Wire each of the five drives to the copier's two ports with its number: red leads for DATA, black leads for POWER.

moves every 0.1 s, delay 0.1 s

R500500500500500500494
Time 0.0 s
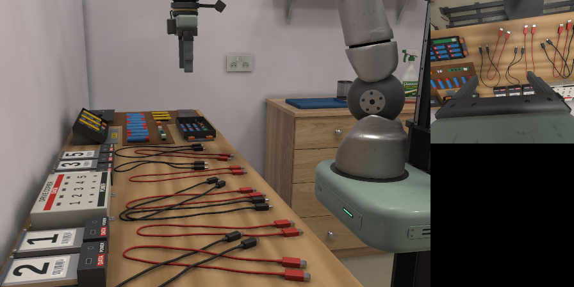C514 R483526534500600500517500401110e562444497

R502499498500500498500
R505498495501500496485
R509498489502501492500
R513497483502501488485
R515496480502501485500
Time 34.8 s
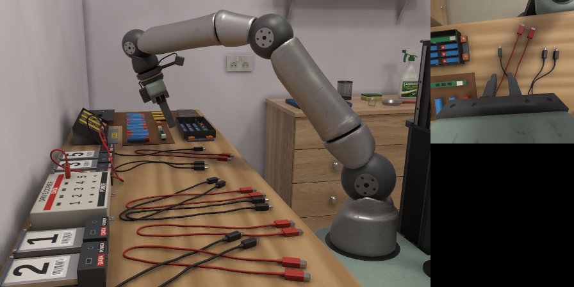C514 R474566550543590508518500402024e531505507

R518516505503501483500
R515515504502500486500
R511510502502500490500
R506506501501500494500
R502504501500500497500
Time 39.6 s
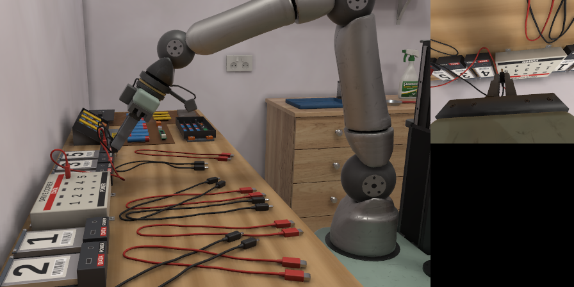C514 R447559472443581489519500402011e568486485

R485515493498500510500
R492513497499500506500
R497508500
R499504500
hold
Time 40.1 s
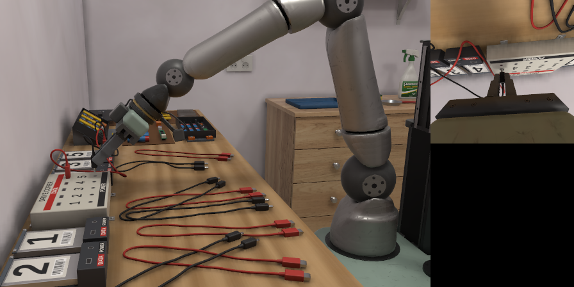C514 R440566468431571487519500402011e563487485

hold
hold
R500502501
R500504501500499501500
R501505500
R501507500
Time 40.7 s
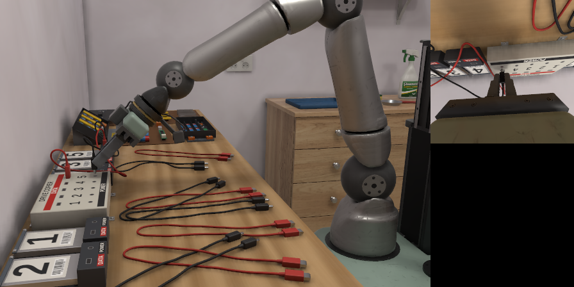C514 R440567468430570486519500402011e562488485

R500509500
R499512500500500499500
R500516500500500497500
R499518500
R499515500
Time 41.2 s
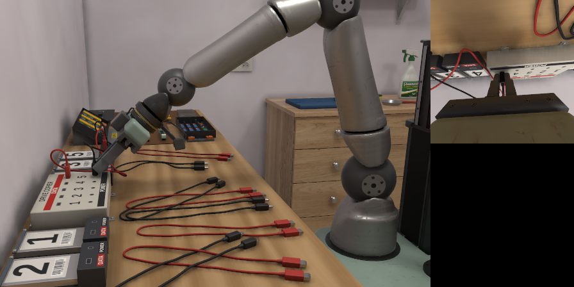C514 R440571468430570486520500402011e561488486

hold
R500510500
R500505501500500498500
R500501501
R500498501
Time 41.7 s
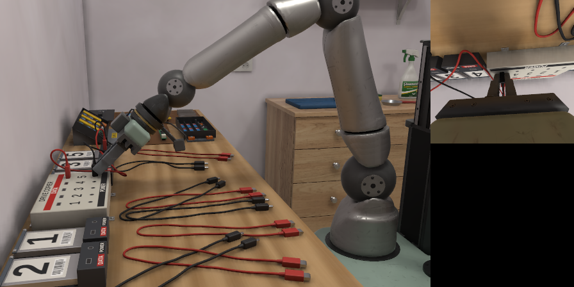C514 R440571468430570486520500402011e561488486

hold
hold
R500498500500501501513
hold
hold
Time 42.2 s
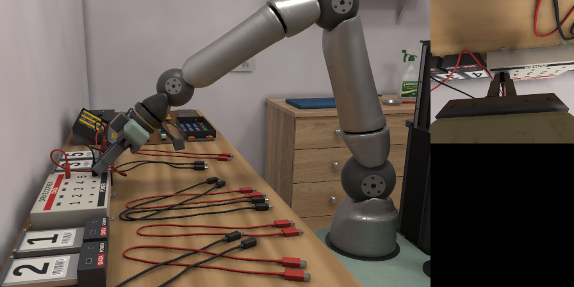C514 R440570468430570486519500402024e561488486

hold
R501500500500499499500
R504498501501498497500
R507494502501497495500
R511489502502494491500
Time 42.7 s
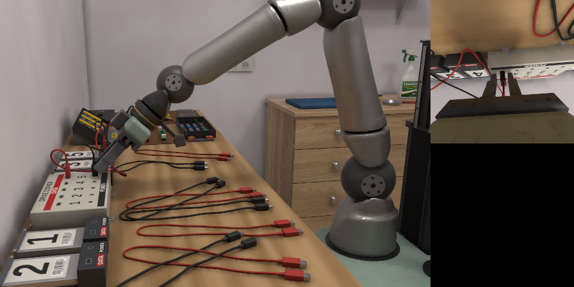C514 R442569468434573485522500402024e562488486

R515486503503491487500
R518486503504490486500
R519487503505491486500
R520489503506491485500
R521491503506490485500
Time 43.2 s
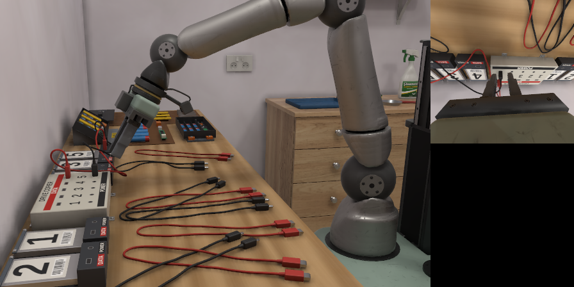C514 R452561470458589482538500408024e564487487

R522494503507490486500
R523496502507490486500
R523498501507490486500
R524499502508491487500
R524500502509491488500
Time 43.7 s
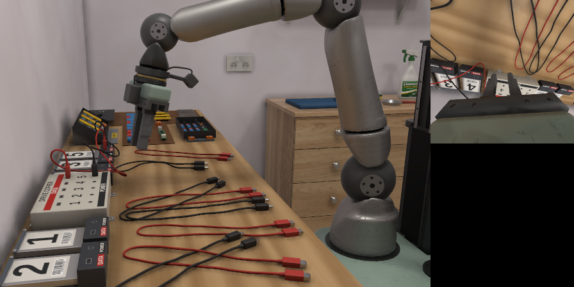C514 R464559471485598490555500416024e562488486

R524500501509491488500
R524502501509490487500
R524503500510490488500
R523505499511491489500
R523506499511491489500
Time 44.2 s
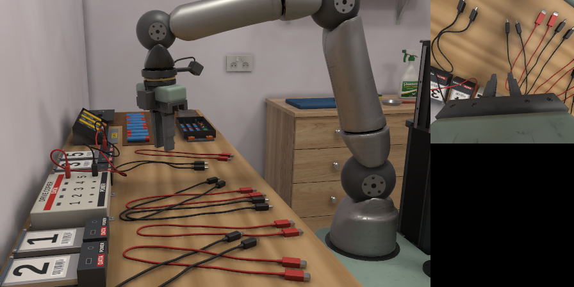C514 R478560472507599508569501428024e561488484

R523507500511490489500
R523508500511490489500
R522509499512491490500
R522510500512491491500
R521511500512490491500
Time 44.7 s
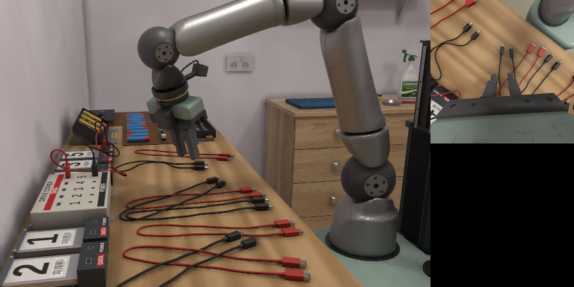C514 R489565471522593529580500440024e560488482

R520512500513490492500
R518514500513491492500
R517514501512492493500
R512511501509494495500
R508507500506496497500
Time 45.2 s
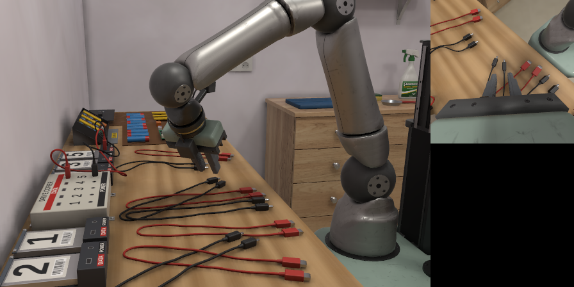C514 R500572472527579555590500456024e557489478

R504504500503498498500
R502502500501499499500
hold
hold
hold
R502503506502503499500
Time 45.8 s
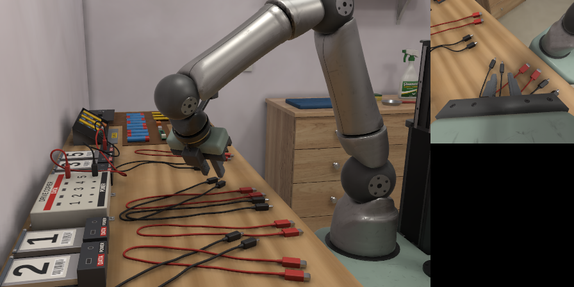C514 R501573472527577558591500458024e556490478

R505507511504505498500
R506511514505507498500
R507512514505507498500
R505513512503505498500
R504512507
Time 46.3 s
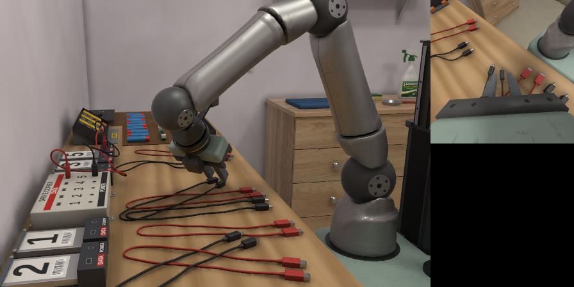C514 R504578478536571560586500448024e552491478

R502509503
R501505502
hold
hold
R500500499501500500476
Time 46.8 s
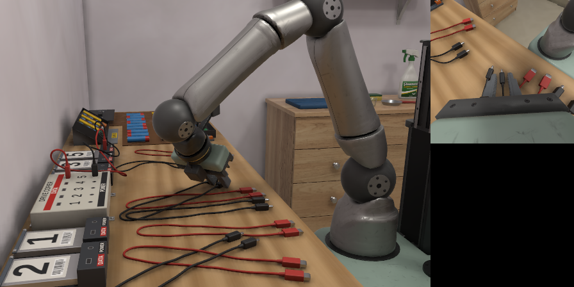C514 R504581480537571560585500448024e551491478

hold
R500500500500500500500
hold
hold
hold
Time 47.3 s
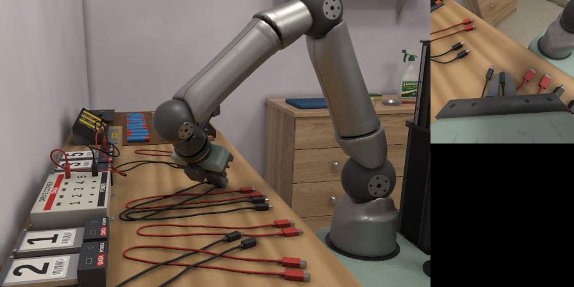C514 R504581480537571560585500448011e551492478

R499493500497501502500
R497486500495503503500
R492481503491506506500
R485480506488508508500
R481481509487509510500
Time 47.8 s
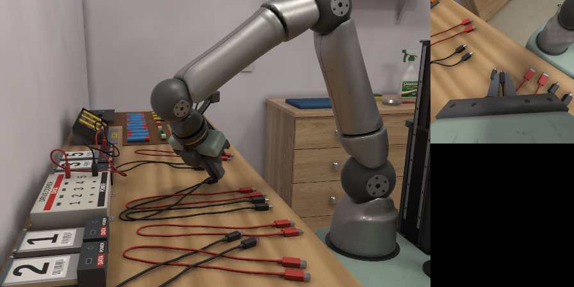C514 R501574481535581548581500441011e558489481

R478485511487509510500
R477487512488508510500
R476488512488508511500
R475488512488509512500
R475488513488509512500
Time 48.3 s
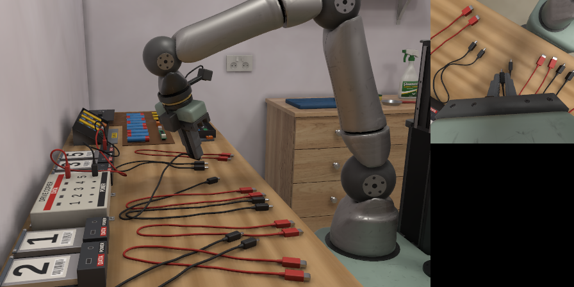C514 R488566487522595522570500428011e562488485

R475490511489508512500
R475491510490508513500
R474492509490509513500
R474493508490509514500
R473495506491509514500
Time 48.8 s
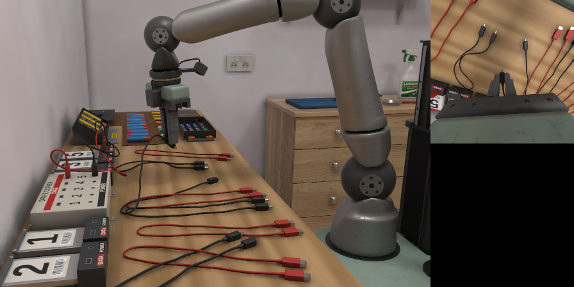C514 R475562492503600502558500419011e562488488

R473495505491509514500
R472497504491508514500
R472499504492508515500
R471501501493509515500
R471501500493509515500
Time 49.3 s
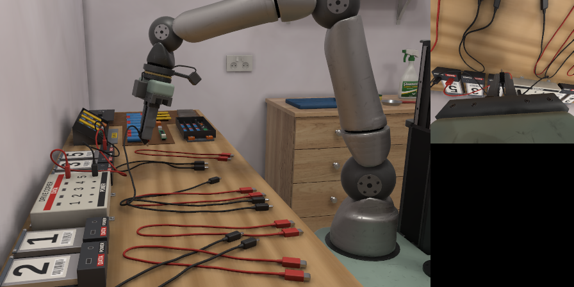C514 R460560495475596488544500410011e563488490

R471502500494508516500
R471503500494509516500
R472506499494509516500
R474508499495508516500
R479512498496507514500
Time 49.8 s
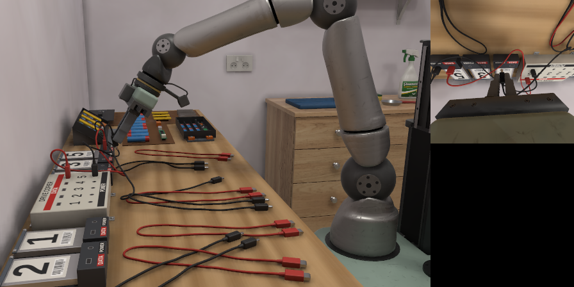C514 R442563495443580484527500404011e561488491

R485516498497506512500
R492514499498505509500
R496510499499503505500
R498505499500501502500
R499503500500501501500
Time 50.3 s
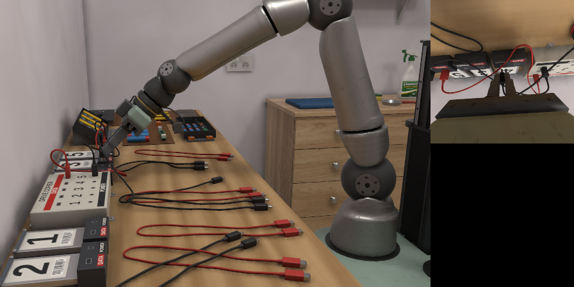C514 R437569494431571486519500402011e559489492

hold
hold
hold
R501501500
R501503500500499500500
R500505500
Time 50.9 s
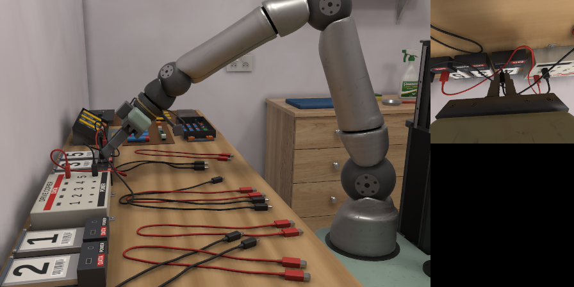C514 R438569494431571487519500402011e559489493

R500507500
R500510500
R500512500500500499500
R500516500500500498500
R499519500500500497500e491504506
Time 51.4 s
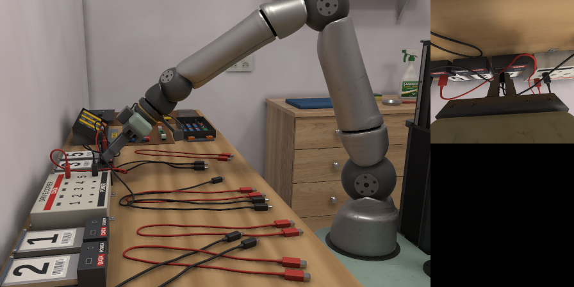C514 R438572494430570486520500402011e558489494

R499517500e492504505
R500514500e493503502
R500510500e496502500
R500505500500500498500
R500501500
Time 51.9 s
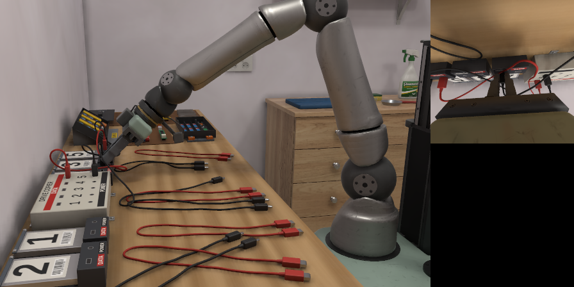C514 R438573494430570486519500402011e558489495

R500498500500500499500
hold
hold
R501498500500500500513
hold
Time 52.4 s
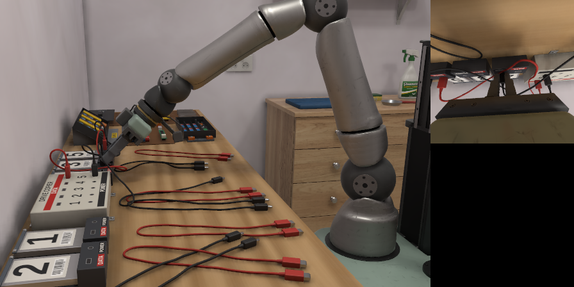C514 R438573494431571486519500402012e558490495

hold
hold
R502498500500500499500
R506494501501500496500
R513488502502500491500
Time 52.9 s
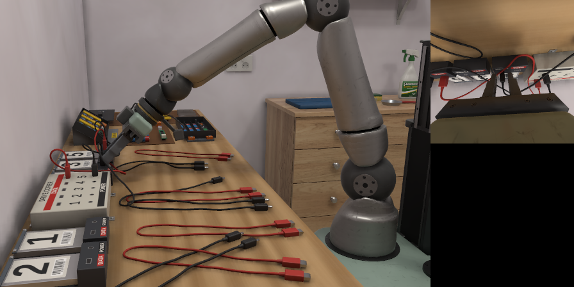C514 R439572494432572486519500402024e559489494

R521482503502501486500
R527480503503501483500
R530483501504501482500
R531486498504501482500
R533488496503501482500
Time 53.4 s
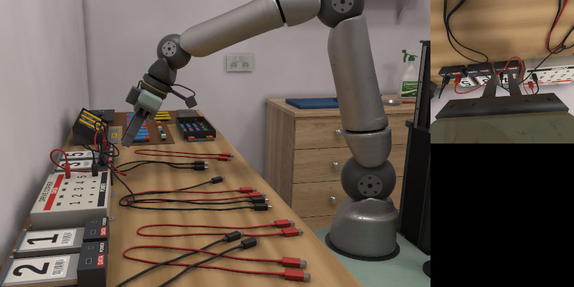C514 R453562495457590492518500402024e566487489

R534490494503502482500
R534493492503501481500
R533496489503501481500
R532499487503501481500
R532502484503501482500
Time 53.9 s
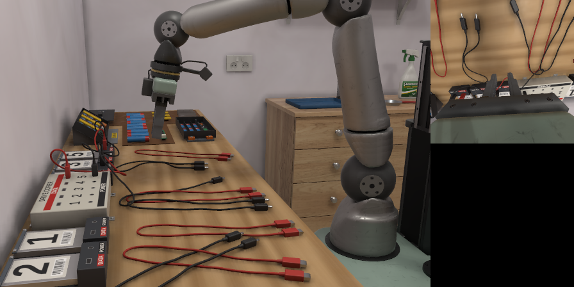C514 R472558490490599499515500401024e567487487

R531504483502500482500
R531506482502500481500
R530508481502501481500
R529509480502501482500
R529510481502501482500
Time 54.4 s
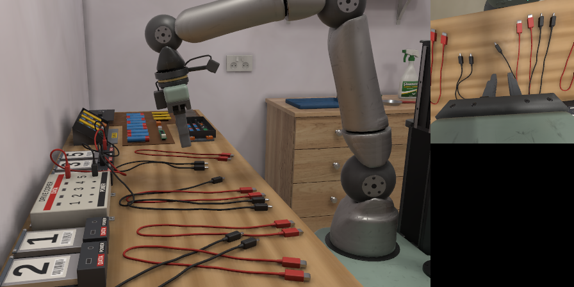C514 R487561481520598503514500401024e564487486

R529512482502501481500
R529513484502501481500
R529515486502501482500
R527517489502501483500
R522516492502501486500
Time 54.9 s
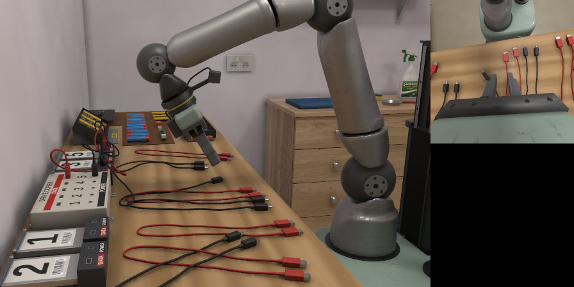C514 R504569472555583506511500401024e556490484

R515511496501500490500
R510506498500500494500
R505504499500500497500
hold
hold
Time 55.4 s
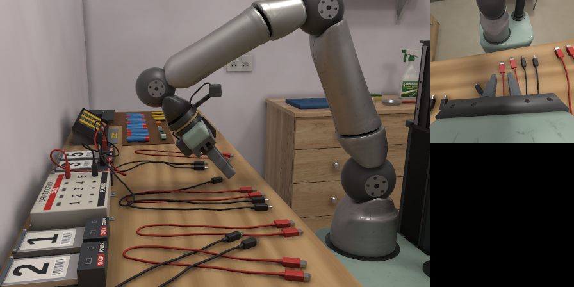C514 R509573471564577507511500401024e553491483

R500500500
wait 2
R505504500500500498500
R511508501501500495500
R515511502501500494500
R515512502501500495500
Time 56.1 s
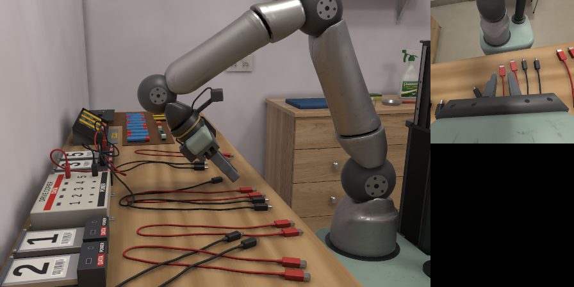C514 R513576471568573508511500401024e552491483

R512512501501500497500
R508511501500500498500
R504508501
R502505500
R501503500
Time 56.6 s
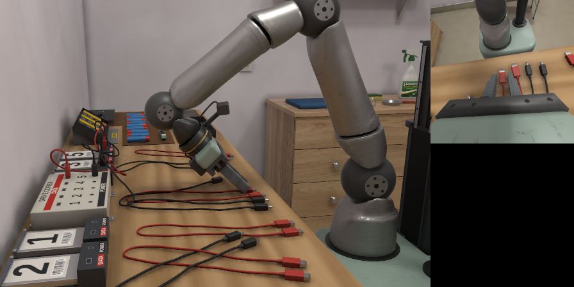C514 R518581471571570508511500401024e551492483

R500501500
hold
R500500500500500500476
R500500500
hold
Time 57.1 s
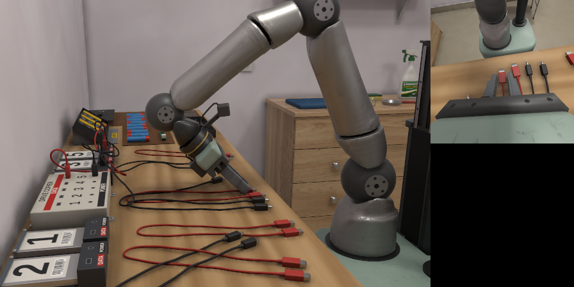C514 R518582471571570508511500401015e551492483

hold
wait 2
R499492500500499503500
R496483500499499507500
R488478503499500512500
R479479508498500515500
